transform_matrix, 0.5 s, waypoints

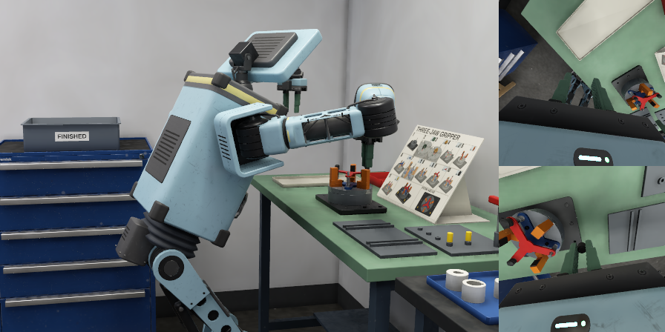R 487 -152 173, 0 -1 -100, -11 -99 0, 15. L 455 359 307, 0 0 -100, 49 -87 0, 38. Base. Camera -570 -1829 487, 36 92 -17, 93 -36 1
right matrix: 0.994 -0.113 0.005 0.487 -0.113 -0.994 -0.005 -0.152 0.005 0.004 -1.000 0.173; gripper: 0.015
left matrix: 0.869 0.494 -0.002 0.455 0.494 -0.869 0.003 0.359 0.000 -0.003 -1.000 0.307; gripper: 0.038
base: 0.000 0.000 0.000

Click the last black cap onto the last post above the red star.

right matrix: 0.994 0.108 0.004 0.471 0.108 -0.994 -0.006 -0.066 0.003 0.006 -1.000 0.164; gripper: 0.007
left matrix: 0.869 0.494 -0.002 0.455 0.494 -0.869 0.002 0.359 -0.001 -0.003 -1.000 0.306
